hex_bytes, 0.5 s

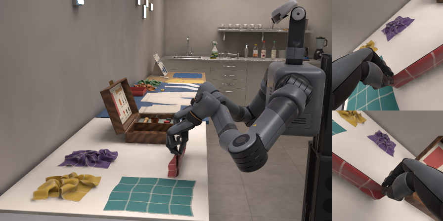R 76 464 1641, -2 100 -1, -100 -2 10, 0, tips 16 35 124, 24 50 125, 6 50 125, -14 43 56. L 48 464 1404, 0 100 1, 100 0 -9, 0, tips 17 -36 124, 24 -51 125, 6 -50 123, -14 -43 56. Base. Camera 1415, 0 21 98, 100 -1 0

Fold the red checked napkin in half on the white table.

800800800800800800FFE800800800800800800800800800800800800800800800800800800FFF800800800800800800800800800800800800812800800
